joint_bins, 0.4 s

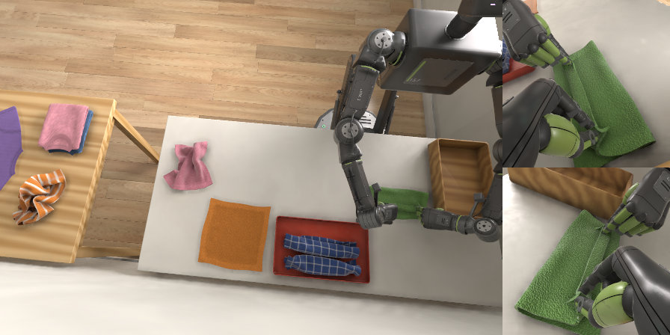R joints 75 17 -80 39 119 -87 -65, 534 -99 30, -37 0 -93, 0 100 1, 0, tips 16 40 123, 17 55 125, 7 45 62, -10 43 56, -22 42 51. L joints 74 13 -76 38 114 -87 -62, 536 67 30, -36 1 -93, 0 100 1, 0, tips 15 -38 125, 16 -53 126, 6 -45 63, -10 -43 56, -22 -42 51. Torso joints 369. Base. Camera 765 -585 1125, -29 -3 -96, -10 99 0

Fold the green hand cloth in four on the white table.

129 125 129 120 126 128 124 0 128 128 128 128 128 128 128 128 128 128 128 128 128 128 128 129 123 129 117 127 127 121 1 128 128 128 128 128 128 128 128 128 128 128 128 128 128 128 128 128 128 128
